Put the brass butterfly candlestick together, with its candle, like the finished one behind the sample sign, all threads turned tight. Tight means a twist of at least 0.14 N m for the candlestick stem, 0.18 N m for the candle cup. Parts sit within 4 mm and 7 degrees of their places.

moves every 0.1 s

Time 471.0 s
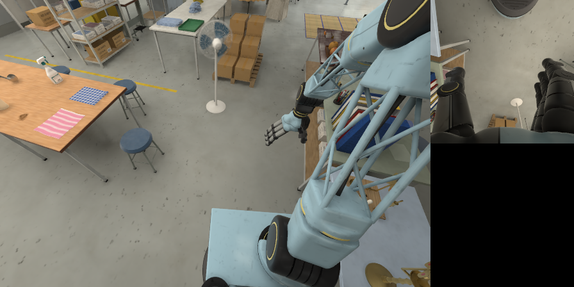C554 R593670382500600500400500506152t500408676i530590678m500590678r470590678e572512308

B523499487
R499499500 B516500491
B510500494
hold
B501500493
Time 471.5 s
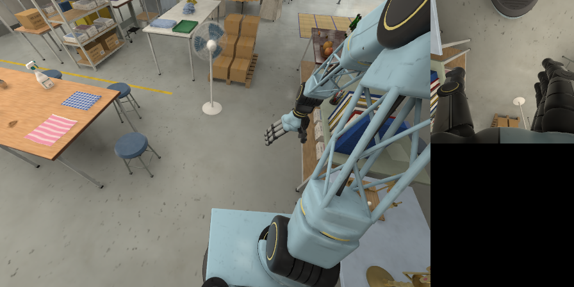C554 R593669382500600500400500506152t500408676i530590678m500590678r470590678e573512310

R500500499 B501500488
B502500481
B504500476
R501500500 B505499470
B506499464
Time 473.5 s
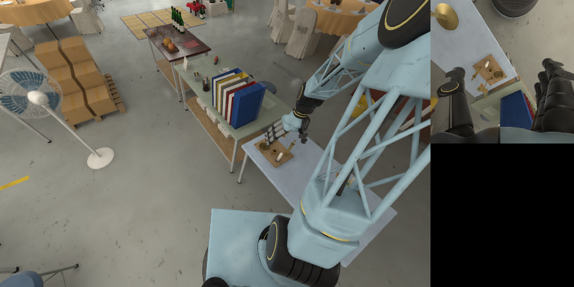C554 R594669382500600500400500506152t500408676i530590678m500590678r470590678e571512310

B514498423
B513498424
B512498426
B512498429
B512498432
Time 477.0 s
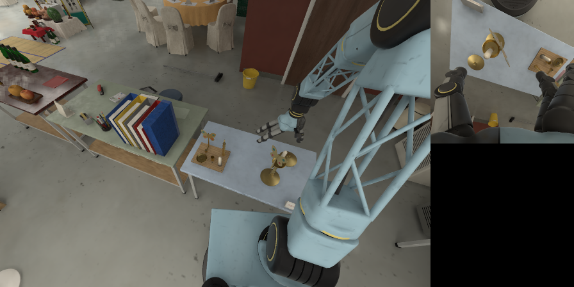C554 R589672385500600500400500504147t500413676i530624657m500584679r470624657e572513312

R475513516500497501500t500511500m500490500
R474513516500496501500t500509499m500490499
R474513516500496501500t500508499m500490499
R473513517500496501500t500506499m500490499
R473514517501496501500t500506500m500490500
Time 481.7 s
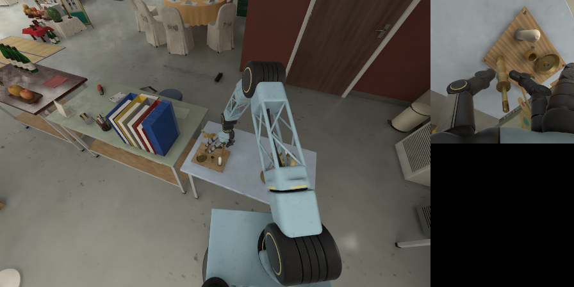C554 R519750427494600497405493470027t500474676i530623658m500524678r470625657e543580375

Rt500501500i500501498m500499500r500500499
Rt500504499i500501499m500496499r500499500
Rt500510497i500501499m500486496r500497502
Rt500502500i500505496m500500501r500503497
Rt500499501
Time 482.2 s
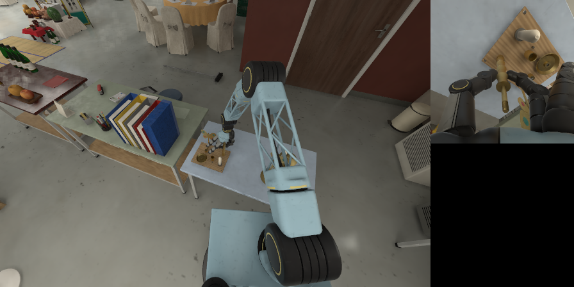C554 R519750427494600498405493470016t500479675i530620661m500519677r470618663e543580375

Rt500508498i500503497m500488496r500505496
Rt500518493i500498502m500472487r500499500
Rt500525488i500493506m500464480r500495504
Rt500523489i500492506m500466481r500492506
Rt500525489i500492506m500464481r500492506
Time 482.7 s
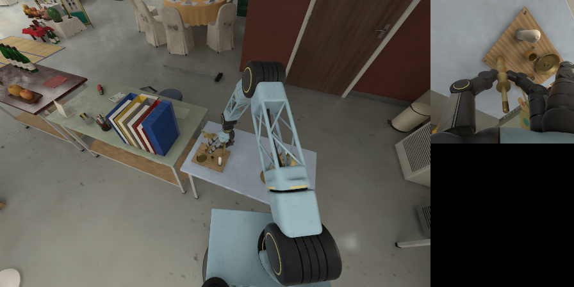C554 R519750427494600498405493470012t500481674i530614666m500516676r470615665e543580375

Rt500524489i500493505r500492506
Ri500493504r500492505
Rr500493504
Ri500495503r500496502
Ri500493504r500495503
Ri500493504r500494503
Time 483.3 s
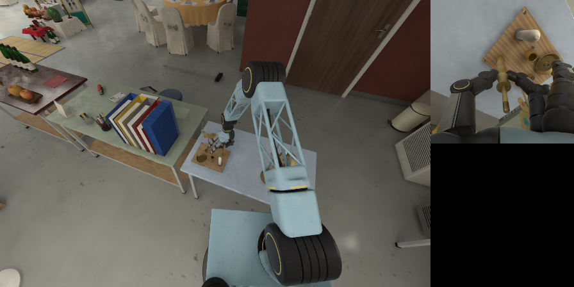C554 R519750427494600498405493470012t500481674i530604672m500517676r470604672e543580375

hold
hold
R500489500i500498501r500497501
R501480500
R505476499500499500500r500497501
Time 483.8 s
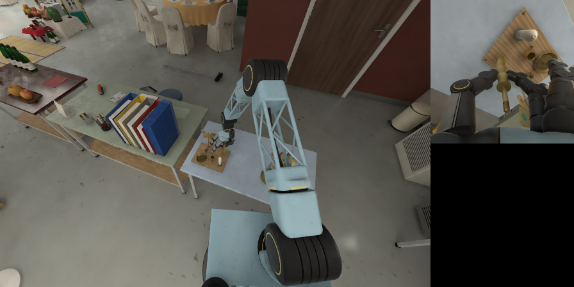C554 R519748427494600498405493469012t500481674i530599675m500517677r470597675e543577374

R511477499
R522482499500498500500
R533487498500497500500
R541490497500497500500e527490497
R545489497500497500500e530490496
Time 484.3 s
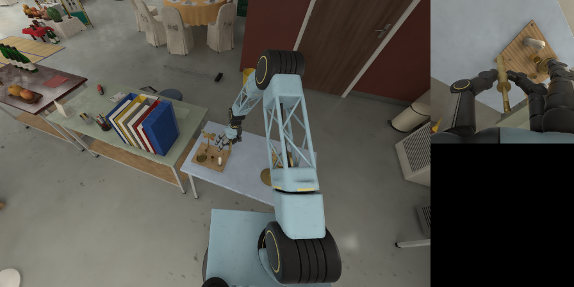C554 R532739426494600498406494465012t500481674i530598675m500517677r470595676e553570371

R549488497500496500500e535490495
R553488496499496500500e538491493
R554487496500496500500e539491492
R554487496500496500500e539491490
R554487496500496500500e538492490
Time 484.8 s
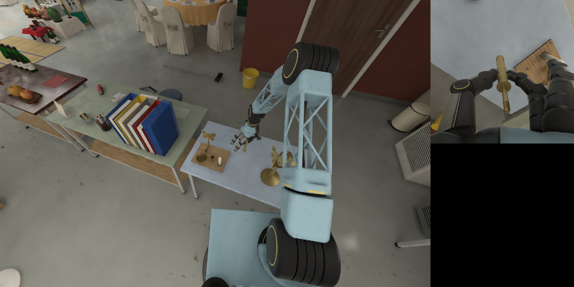C554 R560733425494600497409494458012t500481674i530598675m500516677r470595676e573564367

R554487496499496500500e537493489
R554487496500495500500e536494488
R554487496500495500500
R554487496500496500500
R554487496500496500500
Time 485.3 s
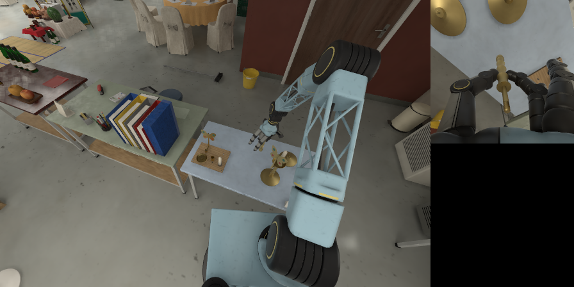C554 R586727423494600497413493451012t500481674i530598675m500516677r470595676e594561361

R554489496500496500500
R554491497500496499500
R554495496500496499500
R554499497500496500500
R552504496500496500500
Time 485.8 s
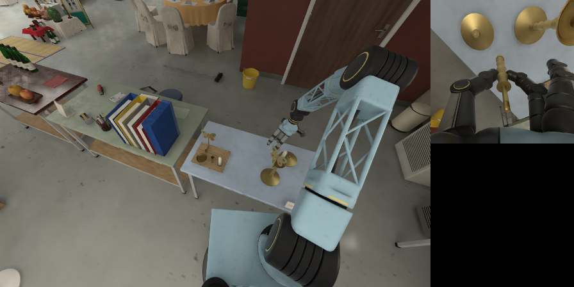C554 R618724422495600496418493444012t500481674i530598675m500517677r470595676e612563353

R551508496500495500500e526517494
R545512497500496500500e522519497
R538515497500497499500e521520498
R530516498500498499500e518519499
R523516498500498499500e513517500
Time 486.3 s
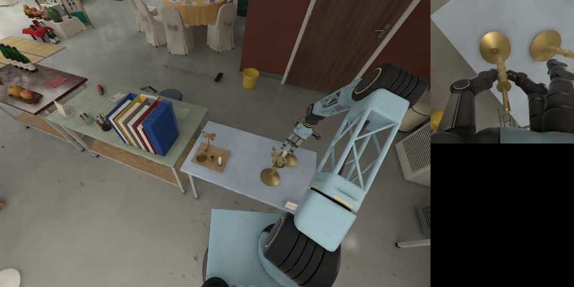C554 R641731420495600495422493438012t500481674i530598675m500516677r470595676e624573351

R514514499e509514501
R508510500501499500500e505510502
R503507499
R501504500
R500502500
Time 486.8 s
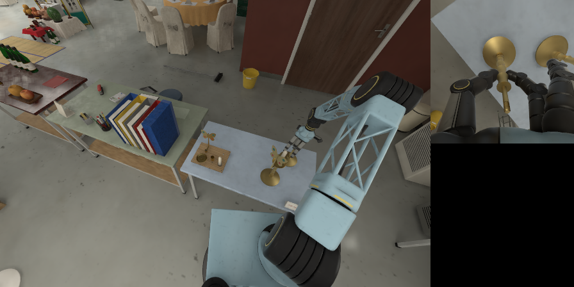C554 R645737420495600496423493437012t500481674i530598675m500516677r470595676e628579352

hold
hold
hold
hold
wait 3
R499500499
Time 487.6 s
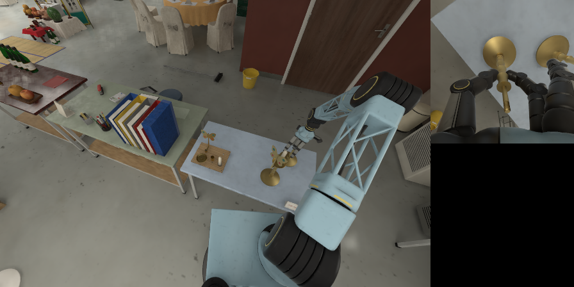C554 R645737420495600496423493437012t500481674i530598675m500516677r470595676e628579352

R499502499
R499502500
R499501501
R499501501
R499502501
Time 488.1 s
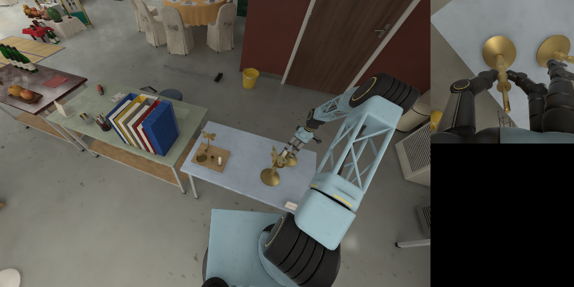C554 R645739420495600496423493437012t500481674i530598675m500516677r470595676e628580353

R499502501
R499502500
R499502500
R500502500
R500503500
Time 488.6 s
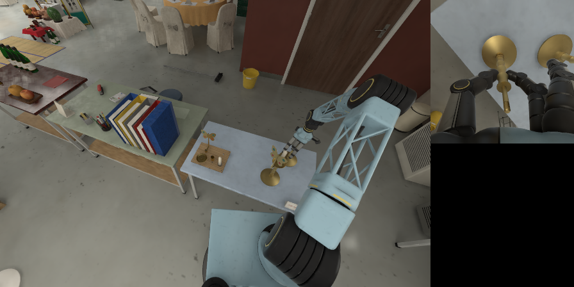C554 R645741421495600496423493437012t500481674i530598675m500516677r470595676e628582353

R500503499
R499503499
R499498500
hold
hold
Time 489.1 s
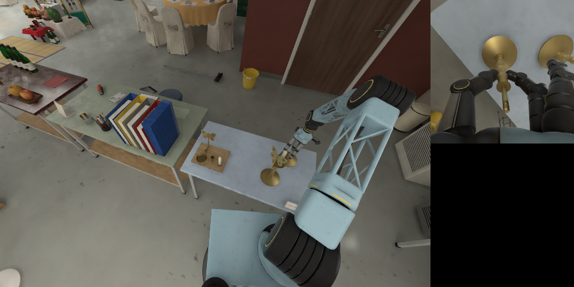C554 R645742420495600496423493437012t500481675i530598675m500516677r470595676e628583353

hold
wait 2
R498498500502508497500
R498498501504518494500t500523490i500499500m500466482r500499500
R498498501503532495500
R498498501501545498500t500522490i500499500m500468483
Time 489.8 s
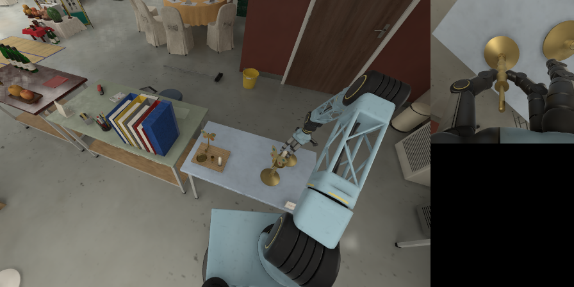C554 R645742420499600499409499459012t500480675i530597676m500516676r470594676e622579356

R499498502500551499500t500522490i500497501m500470485
R500498502501552499500t500521491m500472486
R500498501501552499500t500520491m500473487e475499514
R500498501500552500500
R500497502500552500500t500519492m500474488
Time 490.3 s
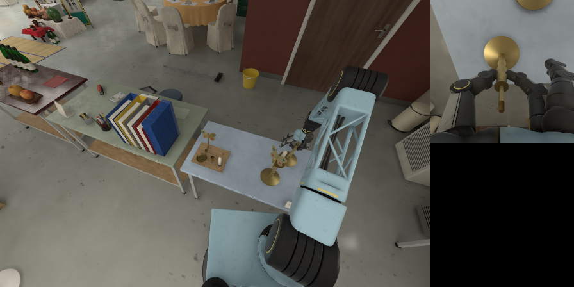C554 R645742420499600500414499552012t500480675i530594676m500516676r470594676e611579362

R500497501500552499500
R500497501500552499500
R499497501500552499500m500475488e474503513
R499497501500551500500t500519492m500476489
R499497501501551500500t500518492m500477489e474506513
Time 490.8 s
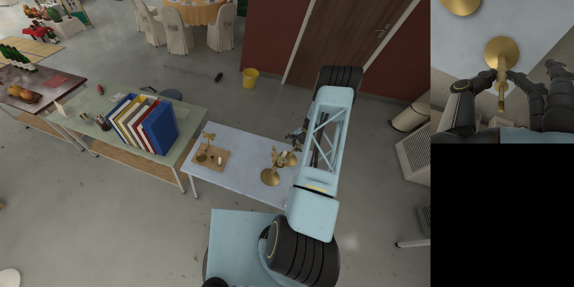C554 R645742421499600500495500600012t500480676i530594676m500515677r470594676e599580368

R499497501500551500500
R499497501500551499500
R499497501500551500500
R498497501500550500500
R498497501500548500500
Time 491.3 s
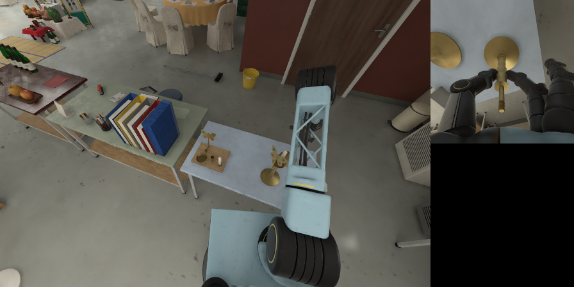C554 R645743420500600500579500562013t500480676i530594676m500516677r470594676e586584374

R498497501500547500500
R498497501500547500500e477511509
R499497501500547500500
R498497502501546500500e474515509
R499497502501545500500
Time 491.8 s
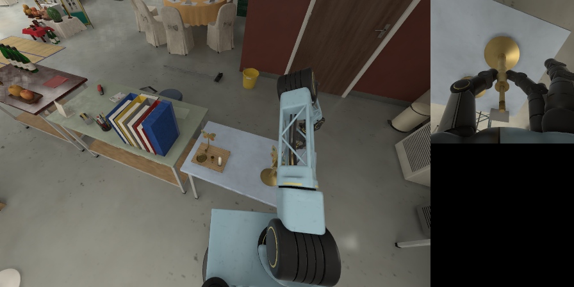C554 R645743420500600500598500478013t500480675i530594676m500516677r470594676e574591379

R499496502500545500500
R499497502500544500500
R500497502501543500500e485513505
R499496502501543500500
R500496502501543500500
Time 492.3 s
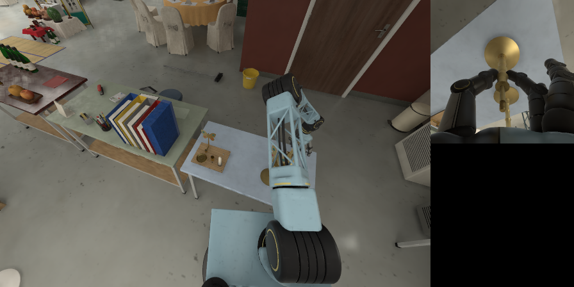C554 R645743420501600500550499413013t500481675i530594676m500517677r470594676e565598381

R500497502501543501500
R500496501501543500500e491510503
R500498501500541500500t500513494m500481492e490512503
R500498501501530500500t500504498m500493498
R500498501501517500500t500499500m500500501
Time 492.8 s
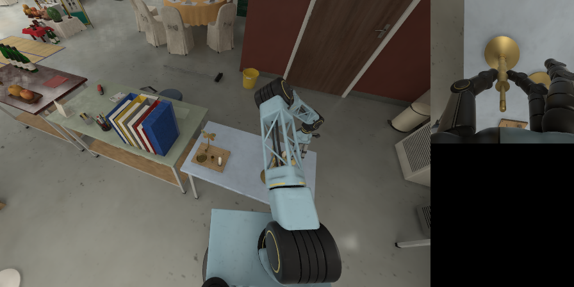C554 R645743420500600499479499402013t500481675i530594676m500518677r470594676e560604382

R501498501501501500500m500501500
R500499501500486500500t500499500
R501500499500470500500t500499500m500499499e524477494
R501501498499457500500t500496500i500502499m500500499r500502499e546460487
R502498499500452500500t500496500m500503499e553458483
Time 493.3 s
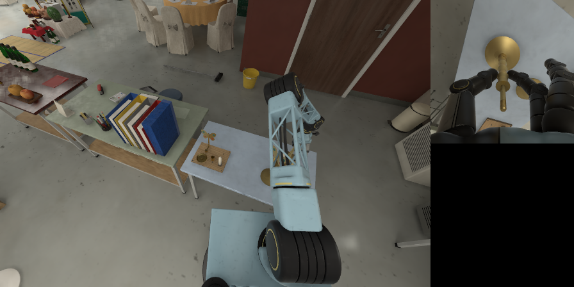C554 R645743420500600499515499401018t500478676i530595676m500520677r470594676e570594380

R501498500500452500500t500496500
R499499500500453500500i500512494m500502500r500512494
R498500500499454500500i500513493m500501501r500512494
R501499499500453500500t500499500i500517490m500501501r500518489
R501500499500452501500t500499500i500516489m500501501r500517489
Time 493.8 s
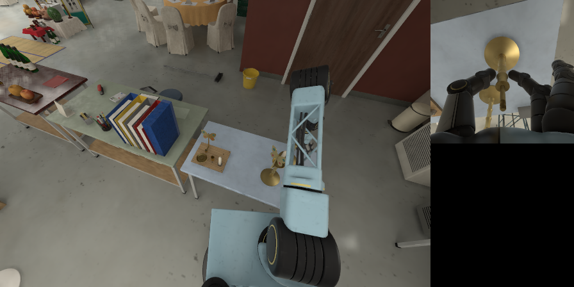C554 R644742421501600500587499450025t500474676i530608669m500523678r470608669e585584374

R501500499499451500500i500514490r500515490
R500500500499450500500i500510492m500501500
R499500499500449500500i500506495r500504496
R501500499500449501500r500502498
R501500499499449501500r500502498
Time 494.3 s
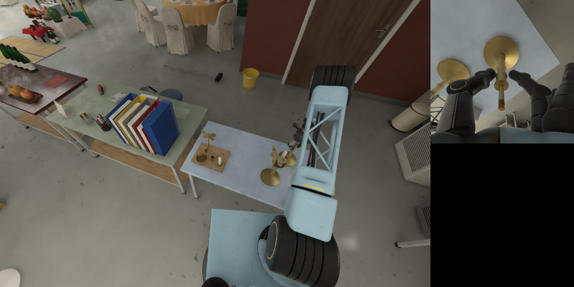C554 R645742421500600500591499542027t500474676i530623658m500524678r470623659e598580369

R500500500499449500500i500501499
R499500500500449500500r500501499
R500500499500450500500
R501500499500450501500
R500500500499449501500
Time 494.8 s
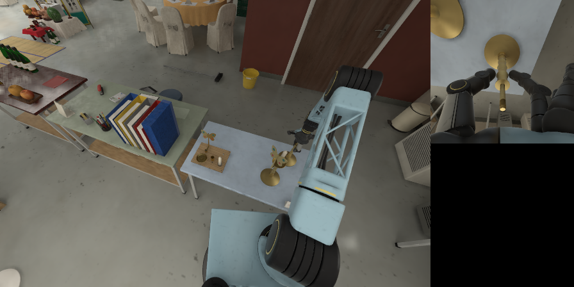C554 R644743421500600500517500599027t500474676i530624657m500524678r470624657e611579363

R500500500500449500500
R500500499500449500500
R501500499500449500500
R500500500499449500500
R500500500499449500500
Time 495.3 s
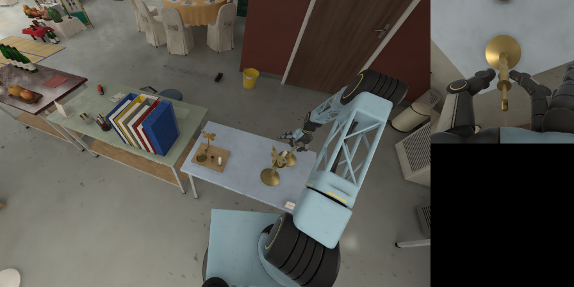C554 R644742421500600500428500569027t500474676i530624657m500524678r470625657e622580356

R500500500500449501500
R500500499500449501500
R500500499500449500500
R500500500500450500500
R500501500500451500500
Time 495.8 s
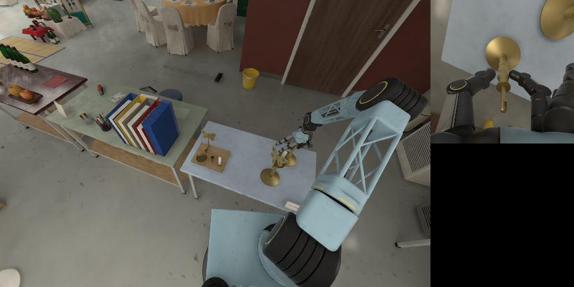C554 R645742421500600500402500480027t500474676i530624657m500524678r470625657e634583348

R500501500500457500500t500502500m500498500
R500500500500471500500t500504500m500496500
R499499500500484500500m500496500
R499500500t500504500m500496500
R500500500500499500500t500504500m500496500
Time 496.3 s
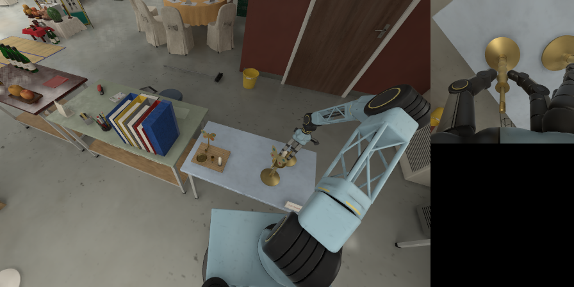C554 R644742421500600500423500436020t500477676i530624657m500521678r470625657e639585345

Rt500501500m500498500
R500500500t500508497i500496503m500487495r500496503
Rt500516493i500493506m500473488r500493506
Rt500519492i500492506m500470485r500492506
R500500500t500520491i500492506m500468483r500492506
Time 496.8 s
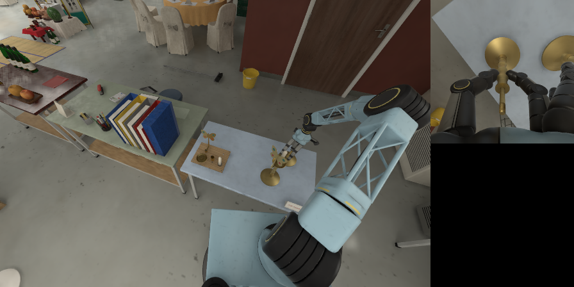C554 R644743421500600500423500436012t500482674i530619662m500517677r470619662e639586345

Ri500492506m500467483r500492506
Rt500521491i500492505r500492505
Rt500520491i500492505r500492505
Ri500492505r500492505
R500500500i500492505m500468484r500492505
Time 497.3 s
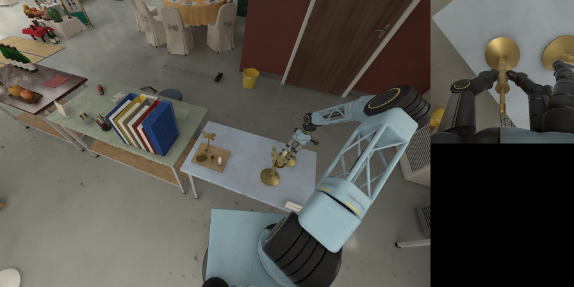C554 R644743421500600500423500436011t500482674i530606670m500517677r470606670e639586345

R500500501500506500500t500519492i500492504r500492504
R499500501500515500500i500492504m500469485r500492504
R499500501500528500500i500493504r500493504
R499500501500541500500
R500500502501549500500
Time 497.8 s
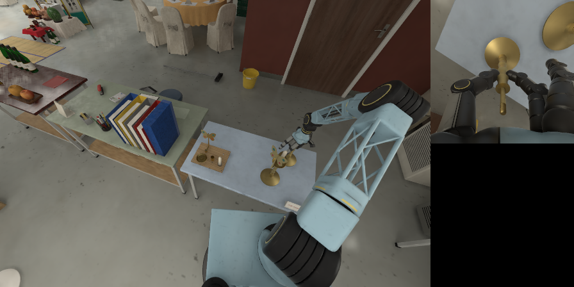C554 R644743421499600499402499480011t500482674i530596676m500517677r470596676e635584348

R500500502501551499500
R500499502500552499500t500517493i500499500m500470486r500499500
R501499503500553500500
R501499503501553499500m500471487
R502499503501552499500t500516493m500472487
